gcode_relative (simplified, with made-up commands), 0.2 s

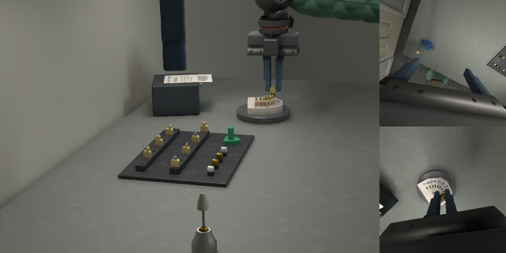R 567 -696 73, 0 0 -100, -96 29 0, 13. L 773 72 319, 0 0 -100, 0 -100 0, 110. Base. Camera 762 699 437, 0 -95 -31, -100 1 -4

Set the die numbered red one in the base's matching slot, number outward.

T1 G91 G1 X1.0 Y1.3 Z-4.0 A-0.1 B-0.4 C-0.1 S0.0
